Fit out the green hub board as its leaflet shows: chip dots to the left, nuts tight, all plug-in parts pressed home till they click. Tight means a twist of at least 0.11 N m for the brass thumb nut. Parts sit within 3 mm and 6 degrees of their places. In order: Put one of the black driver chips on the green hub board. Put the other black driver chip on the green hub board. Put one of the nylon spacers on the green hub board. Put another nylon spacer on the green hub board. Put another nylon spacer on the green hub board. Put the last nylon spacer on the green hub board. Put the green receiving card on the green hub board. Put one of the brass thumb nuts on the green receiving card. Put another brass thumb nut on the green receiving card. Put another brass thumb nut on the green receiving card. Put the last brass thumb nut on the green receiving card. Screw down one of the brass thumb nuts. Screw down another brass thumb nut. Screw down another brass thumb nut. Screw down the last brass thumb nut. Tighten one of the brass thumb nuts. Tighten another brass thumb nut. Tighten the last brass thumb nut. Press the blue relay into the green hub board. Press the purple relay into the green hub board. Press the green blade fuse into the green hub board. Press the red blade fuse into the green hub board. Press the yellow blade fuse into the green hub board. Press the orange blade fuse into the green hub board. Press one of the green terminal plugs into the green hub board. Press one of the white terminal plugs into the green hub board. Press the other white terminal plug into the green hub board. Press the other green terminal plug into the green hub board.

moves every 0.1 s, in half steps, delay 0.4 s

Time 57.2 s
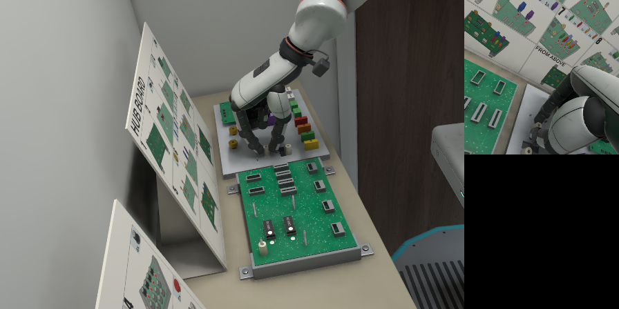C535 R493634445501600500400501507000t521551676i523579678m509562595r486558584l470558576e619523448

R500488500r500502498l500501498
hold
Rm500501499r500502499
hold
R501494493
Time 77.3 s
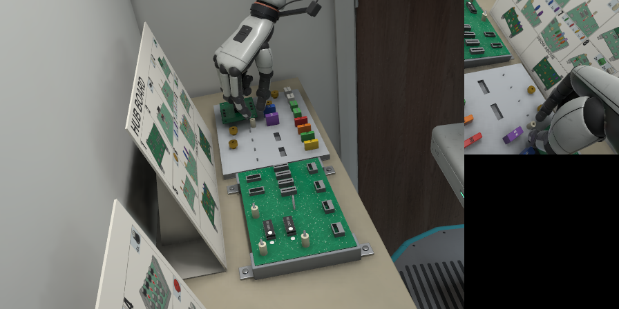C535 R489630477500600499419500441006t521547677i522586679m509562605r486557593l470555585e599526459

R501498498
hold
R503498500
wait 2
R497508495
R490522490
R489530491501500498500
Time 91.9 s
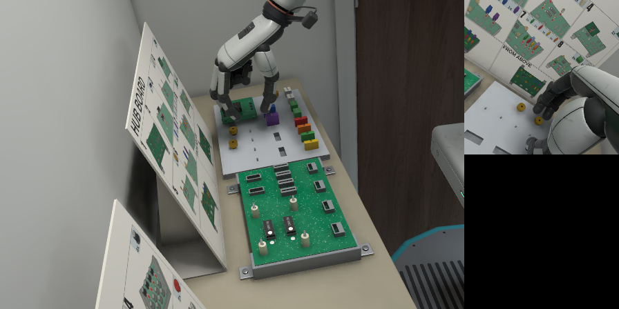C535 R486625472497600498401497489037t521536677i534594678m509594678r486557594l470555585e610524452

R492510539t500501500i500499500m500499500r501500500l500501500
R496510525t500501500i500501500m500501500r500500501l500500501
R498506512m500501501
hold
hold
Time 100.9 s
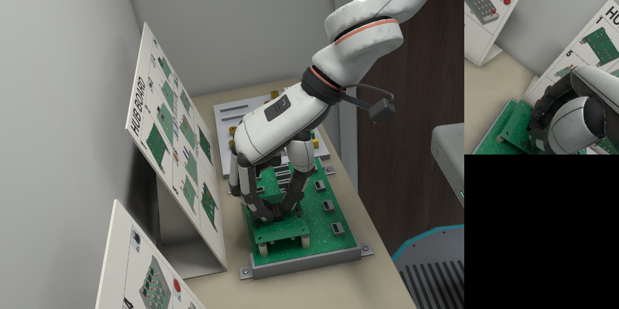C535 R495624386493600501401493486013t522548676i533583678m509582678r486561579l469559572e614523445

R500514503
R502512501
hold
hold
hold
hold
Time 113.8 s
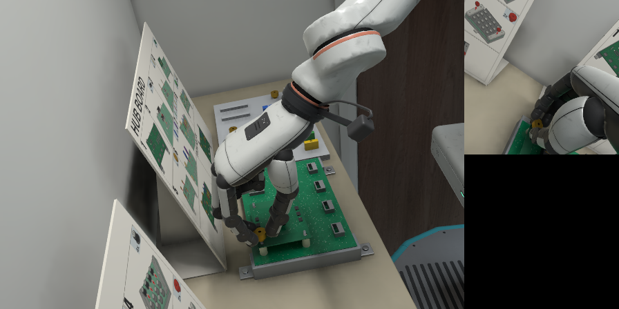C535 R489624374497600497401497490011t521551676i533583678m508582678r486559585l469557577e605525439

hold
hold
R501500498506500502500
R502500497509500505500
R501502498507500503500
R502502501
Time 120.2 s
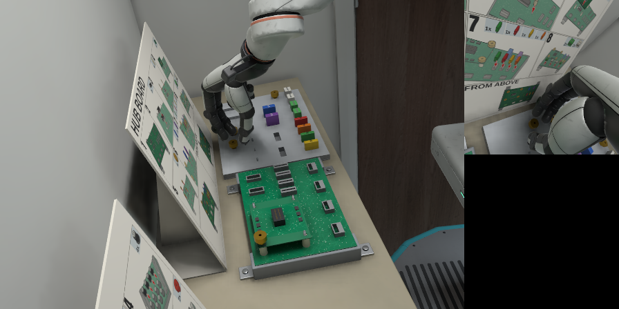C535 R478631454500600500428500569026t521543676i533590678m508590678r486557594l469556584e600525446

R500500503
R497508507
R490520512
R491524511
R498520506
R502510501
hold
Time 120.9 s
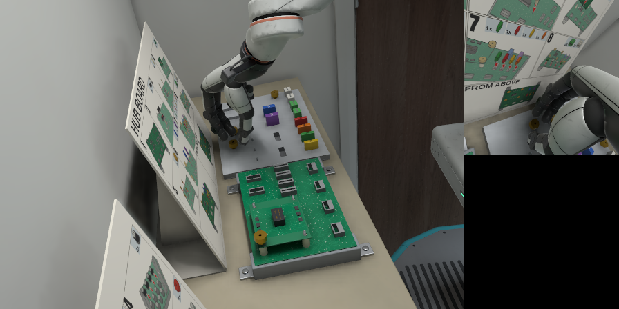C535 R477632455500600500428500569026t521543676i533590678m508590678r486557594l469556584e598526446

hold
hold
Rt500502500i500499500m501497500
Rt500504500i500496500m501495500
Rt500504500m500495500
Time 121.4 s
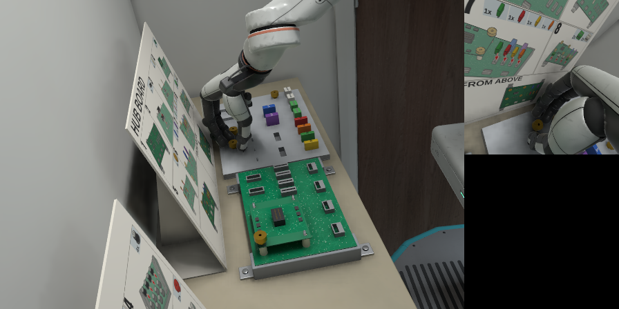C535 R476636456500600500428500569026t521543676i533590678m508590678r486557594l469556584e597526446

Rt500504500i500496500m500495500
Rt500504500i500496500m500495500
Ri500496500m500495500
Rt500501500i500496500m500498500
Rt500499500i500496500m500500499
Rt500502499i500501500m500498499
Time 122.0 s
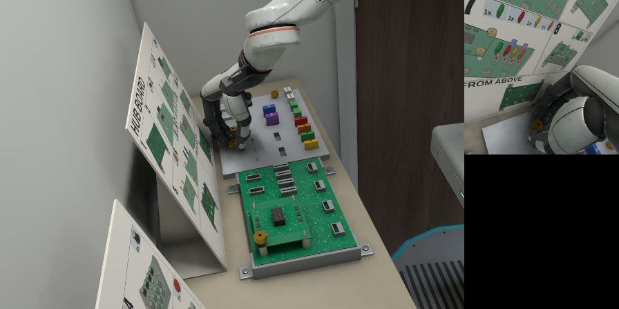C535 R476636456500600500428500569016t522547676i533585678m509584678r486557594l469556584e597526446

Rt500507498i500500499m500496498r500500499l501500499
Rt500509498i499499499m500495499r500500496l501501496
Rt500505499m500497499
Rr500500496l501501496
Rt500505499m499496499r500500496l500501497
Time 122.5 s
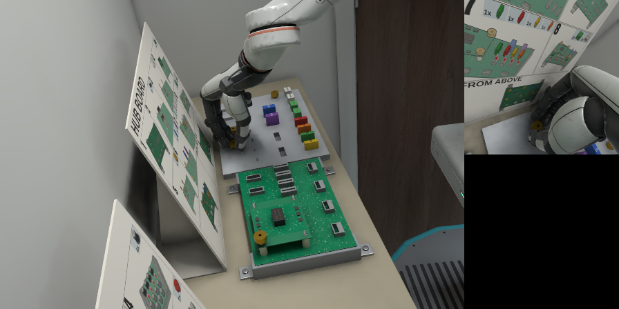C535 R476636456500600500428500569013t522547677i534582678m509582678r486557594l469556584e597526446

Rt500507498i500497499m499496498r500500496l500501497
R502496501r500501496l500501497
R502490501r500501496l500501497
R502482501r500501496l500501497
R502478501r499501496l500501497
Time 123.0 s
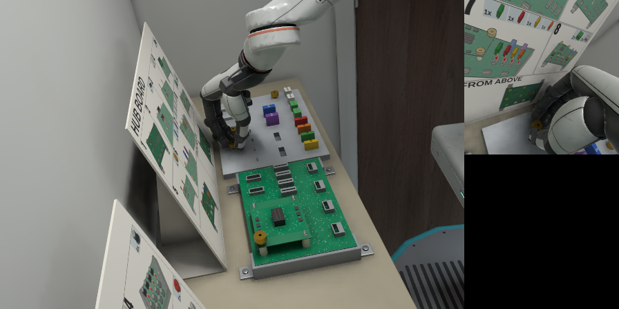C535 R476636456500600500428500569012t522549677i533583678m509581678r486557588l470557579e597526446

R503474500i499497499l500501497
R503474500t499507498m500496499r499502498
R502482501
Rr500502499
R502498501r500502499
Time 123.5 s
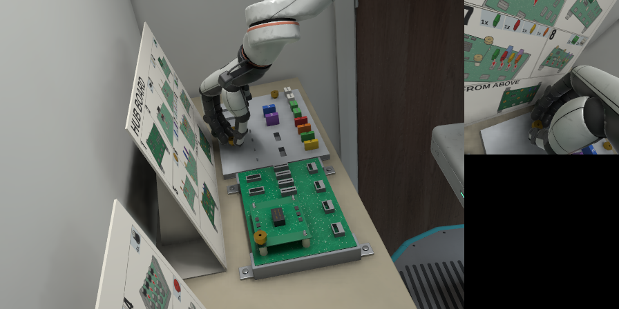C535 R476632456500600500428500569011t522550676i534582678m509581678r486558582l469559574e598526446

hold
R502496497
R505488481500492500500t498505498
R507478462502484501500t498504499m500497499
R513476439502474501500i500498500r500500501l501500501
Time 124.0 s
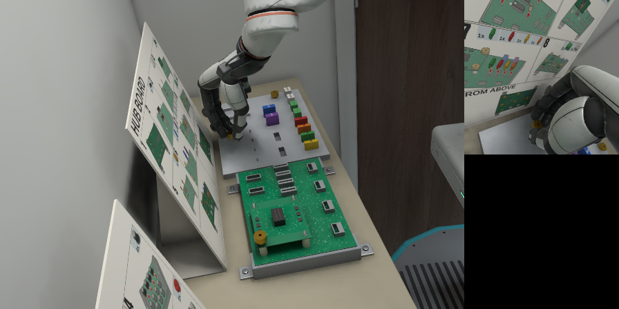C535 R476629456500600500428500569010t522550676i533582677m509581678r486561580l469559572e599525446

R518480423500468503500r500499502l501499502
R520482414499464502500t499504499i500499500
R518484410500462500500r500499502l501499502
R520488408500462500500t499503499m500498498r500499502l501499502
R518490410499462502500r500499502
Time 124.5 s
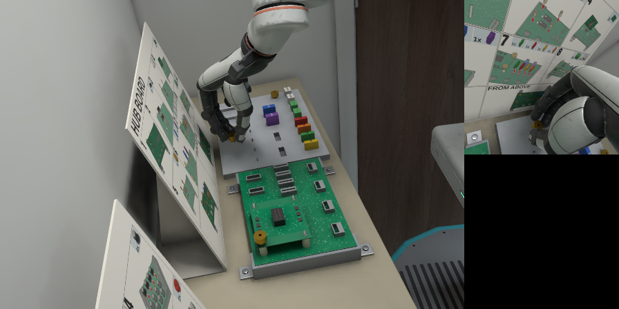C535 R478625443499600501417498556011t521549676i534582678m509581679r486561581l469559573e605524446

R518490410499462502500m500498499l500499502
R520492411499462502500r500500501
R519496415499464502500r500500501
R517498421497466500500
R515500433497470500500
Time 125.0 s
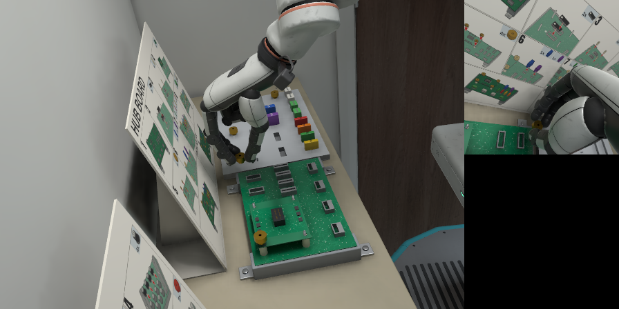C535 R483622419497600503403497523012t521549676i534582678m509581678r486559584l470557576e610524445

R513502446497476500500
R509508463497484500500
R505510478497490500500
R503506490
hold
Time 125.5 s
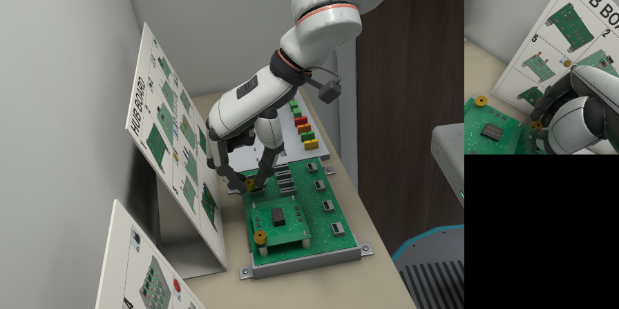C535 R486622399495600502400496494012t521549676i534582678m509582678r486559585l469557577e611524445

hold
hold
hold
R500500503498500499500
R499502502495500496500
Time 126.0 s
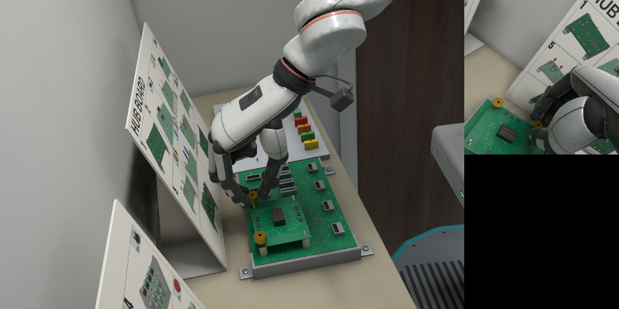C535 R487623395495600501401495490012t521549676i534582678m509582678r486559585l469557577e610524444

R499502502
R500504503
R502506501
R502506501
hold
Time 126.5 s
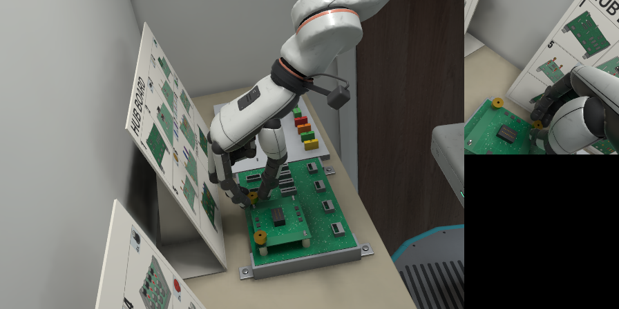C535 R486624395497600499401497490012t521549676i534582678m509582678r486559585l469557577e609524444

hold
hold
R502502501
R502506501
hold
hold
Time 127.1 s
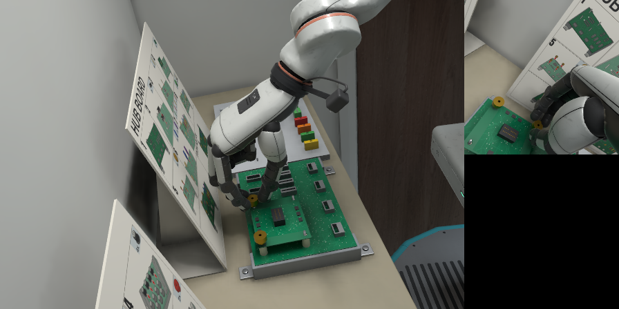C535 R487625395497600499401497490012t521549676i534582678m509582678r486559585l469557577e609524444

Rt500502500r500500501l501500501
Rt500501500m500499500r500500501l500500501
Rt500499500i500501500m500501500r500500499l500500499
Rt500499500i500502500m500502500r500500499l500500499
Rt500498500i500503500m500502500
R500500503t500497500i500503500m500503500
Rt500495500i500506500m500507500r500500502l500500502
Rt500497500r500499503
R502498501t500498500r499501505l500500504
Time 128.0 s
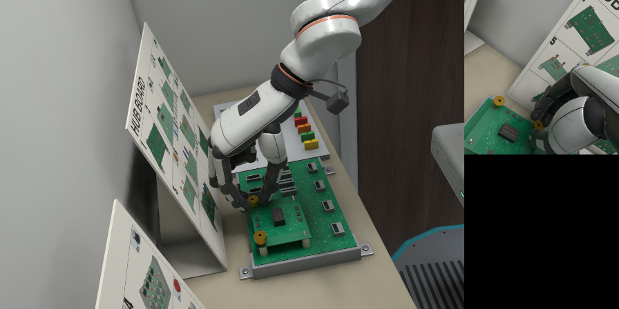C535 R487626395497600499401497490014t521548677i534583678m509583678r486559585l469557577e609524444

Rr499501504l500501504
Rr500500503l501500502
Rr500499502l501500502
Rr500499502
Rr500499502l500500502
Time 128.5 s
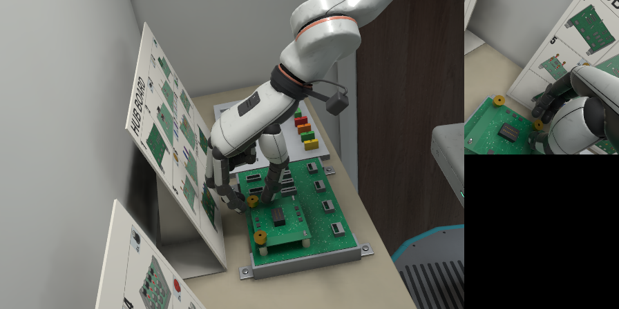C535 R487626395497600499401497490025t521543676i534589678m509590678r486559589l469557580e609524444

Rr500499502l500499502
R500496503
R500482510500502500500r500499501l501499501
R500468523500506500500
R497466549500514500500
R491472575500520500500
R489482594500524497500
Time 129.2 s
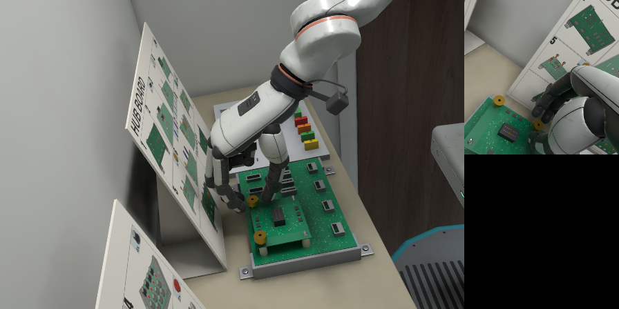C535 R486625396497600499401497490025t521543676i534590678m509590678r486557593l469556584e609524444

R488494601500526497500
R489502604501528498500
R489508607501530498500
R489512607501530498500
R487514605504528498500
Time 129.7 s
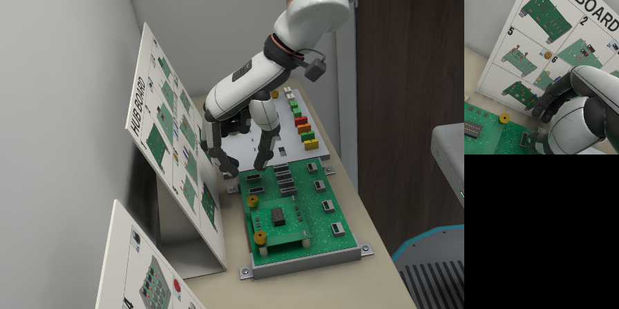C535 R484619416498600498400498509025t521543676i534590678m509590678r486557594l470556584e614523447

R487518605504528498500
R486520604503528500500
R488522598503528500500
R490522587503524500500
R492522573503520500500
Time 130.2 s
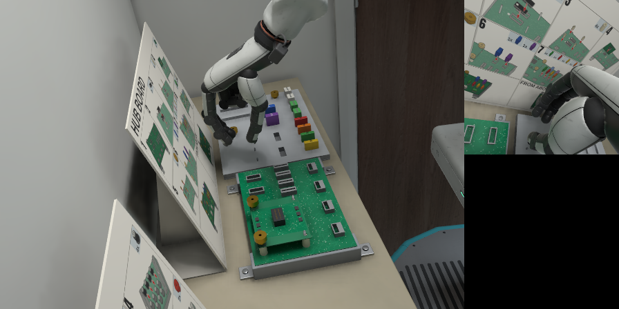C535 R481622443499600498406500535025t521543676i534590678m509590678r486557594l470556584e612523448

R495522557503516500500
R496518540504512501500
R499516527503508500500
R500510513
hold
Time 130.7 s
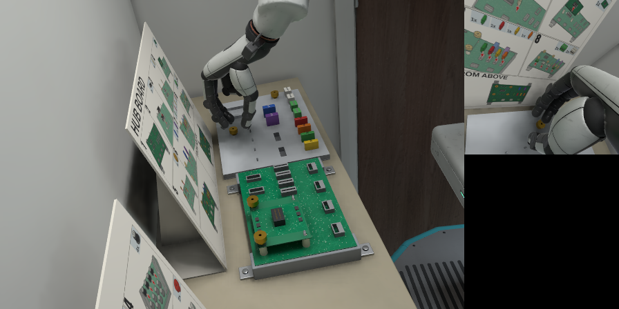C535 R479628465500600498415501553025t521543676i534590678m509590678r486557594l470556584e605524449

hold
hold
R496510505
R489522507
R489526507
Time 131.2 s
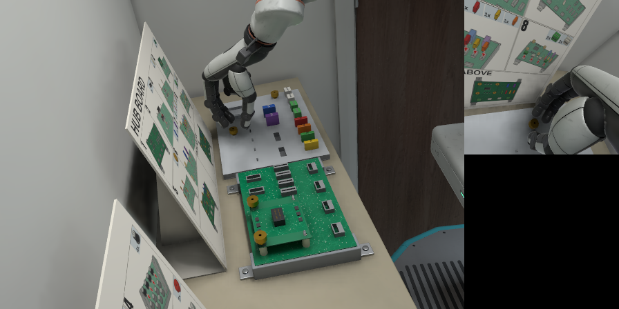C535 R478631468500600499417501556025t521543676i534590678m509590678r486557594l470556584e603525449

R495520503
R500510503
hold
hold
hold
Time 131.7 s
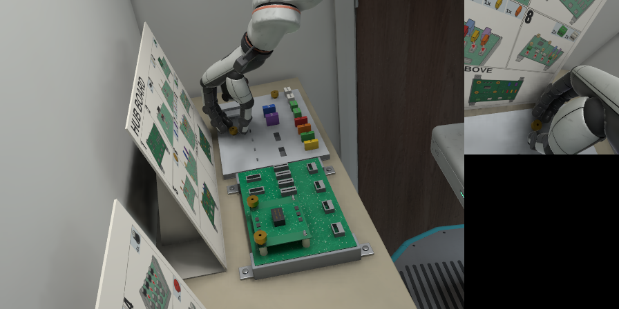C535 R476636470501600499417501556025t521543676i534590678m509590678r486557594l470556584e599525450

Rt500505500i500496500m500494499
hold
Ri500496500m500495500
Rt500504500i500496500m500496500
Rt500504500i500496500m500496500
Rt500504500i500496500m500495500
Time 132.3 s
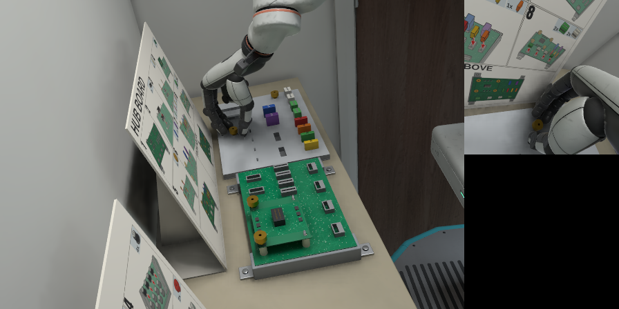C535 R476636470500600500417501556018t521547677i534587678m509586678r486557594l470556584e599525450

Rt500499500i500495500m500501500
Rt500503499i500499499m500499499
Rt501507498i499498499m500498498r500501497l500500498
Rt501511497m500496498r500500496l501501496
Rt501507498m500497499r500500496
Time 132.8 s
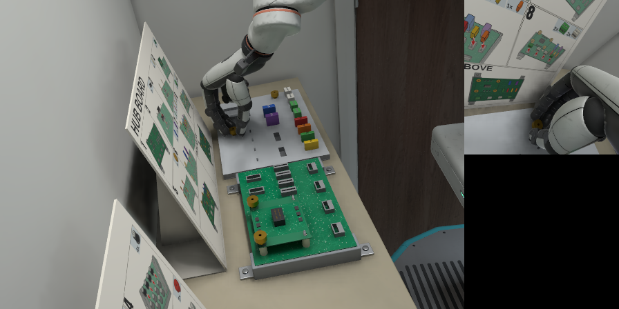C535 R476636470500600500417500556012t521549677i534582678m509582678r486557594l470556584e599525450

Ri499497499r500500496l501501496
R502496501m500496499r500500496l501501497
R502492501r500501496l501501497
R500486500i500496499r500501496l500501497
R501480498t501507498r500501496l500501497
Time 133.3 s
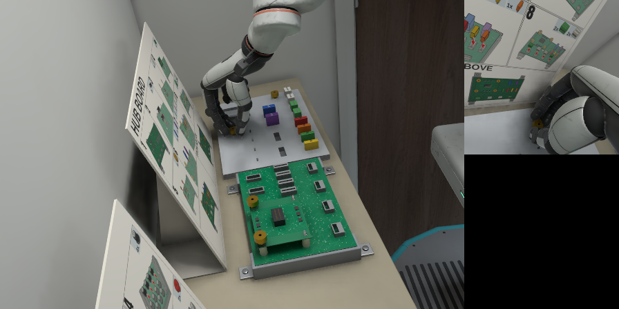C535 R476636470500600500417501556010t521551676i533583678m509583678r486557589l470557580e599525450

R503476500r500501496l500501497
R502472501r500501496l500501497
R502476501l500501497
Rr499502498
Rm500496498
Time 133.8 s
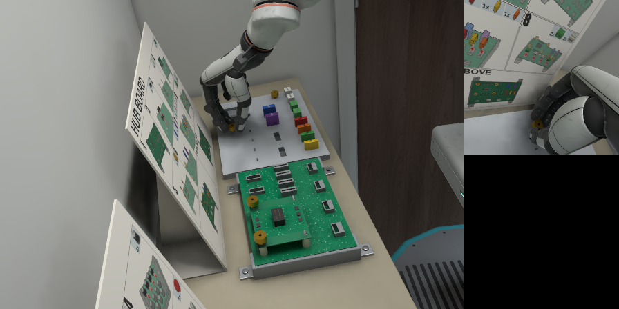C535 R476632470500600500417500556010t521551676i534582678m509582678r486558583l470558575e601525450

Rt501508498r499502499
R500498500
R505494491500498500500t501506499
R511486473502494501500t501505499i499497499m499497499
R519480451502490501500i499498499l500500501
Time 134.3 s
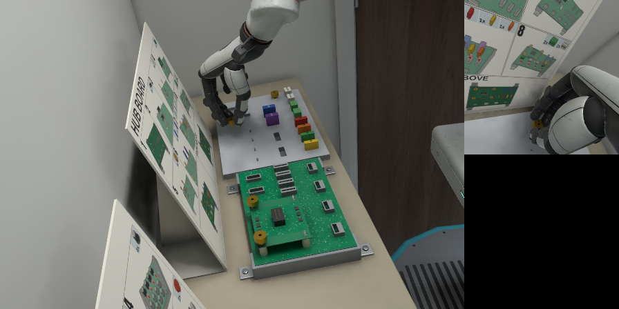C535 R476630470500600500417500556010t521551676i534582678m509582678r486560580l469559572e602525450

R525480428499484502500t500504499m500498499r500500501l501499502
R530482414499482502500r500499502
R532484408499480502500r500499503l501499502
R535486405499478502500t500503499i500499500l501499502
R533488404497478500500r500500502l501499502
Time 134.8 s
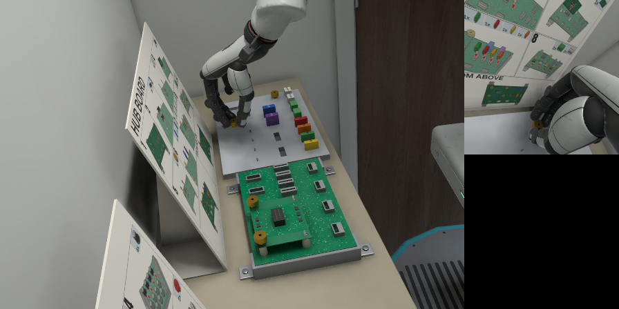C535 R479626459499600500413499550010t521551677i534582678m508582678r486561580l469559573e608524448

R533490404497480500500l501499502
R535490402497478500500r500499502
R535492405497478500500
R533490404497478500500
R535492402497478500500t501503499l500500501
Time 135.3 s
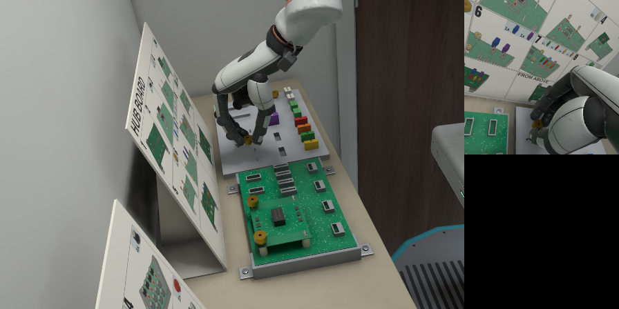C535 R488623434497600500405497532011t521550677i534582678m509582678r486560584l470557576e618523448

R533494404497480500500
R533496404497480500500
R533498404497478500500
R532500408497478500500
R529502416497480500500
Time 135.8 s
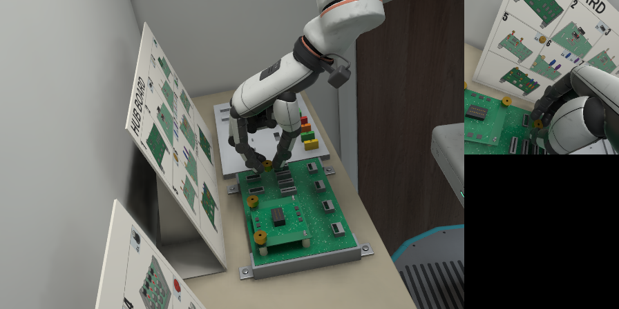C535 R496621407495600500401495513011t522550676i534582678m509582678r486559585l469557577e621523449

R526504426497484500500
R520506439497486500500
R515508456496490499500
R510510472496494499500
R506510487497496500500
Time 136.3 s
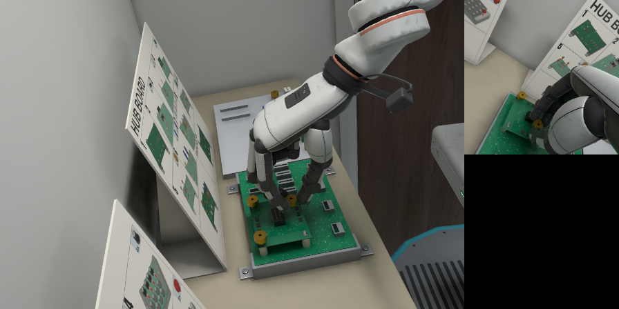C535 R504621383494600499400494495011t522550676i534582678m509582678r486559585l469557577e619523448

hold
hold
hold
hold
hold
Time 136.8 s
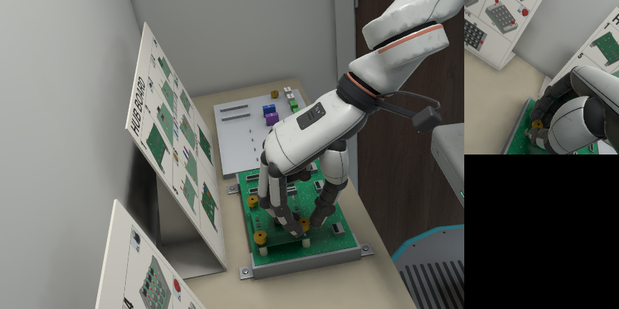C535 R506624376494600498401494490011t522550676i534582678m509582678r486559585l469557577e617523447

R500498503
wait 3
R500500503499500494500
R498500503499500492500
R498502503
R500502503
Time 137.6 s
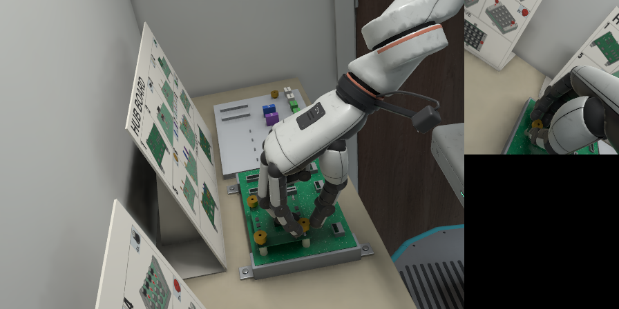C535 R506624376494600497401494490011t522550676i534582678m509582678r486559585l469557577e617523447

R502504501500500500500
R502506501
hold
hold
hold
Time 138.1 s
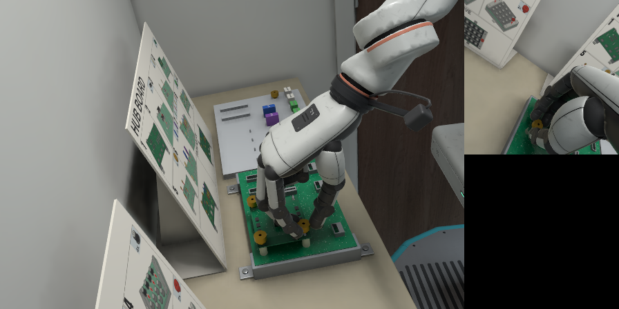C535 R506625376498600497401498490011t522550676i534582678m509582678r486559585l469557577e616523446

R500502503501500498500
R499504502500500497500
R499504502500500497500
hold
hold
Rt499502500m500499500
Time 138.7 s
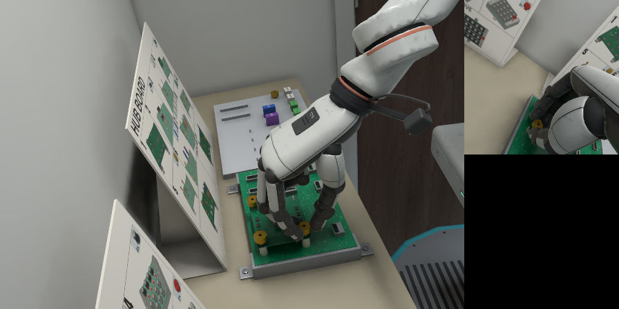C535 R506626376499600497401499490011t522550676i534582678m509582678r486559585l469557577e615523445

Rt500501500i500499500m500499500
Rt500499500i500501500m500501500
Rt500499500i500502500
Rt500498500i500503500m500502500
Rt500497500i500503500m500503500
R502498501t500494500i500506500m500507500r500500501l500500501
Rr500500503l501499503
Rt500497500r500501504l501499505
Rr500501504l501498504
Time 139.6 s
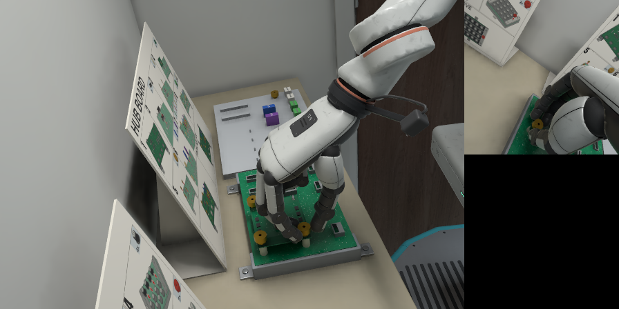C535 R506626376500600498401499490016t521548677i534585678m509584678r486559585l469557577e615523445

Rr500500503l500500502
Rr500499502l500500502
Rr500499502l501500502
Rr500499502l501500502
Rr500499502
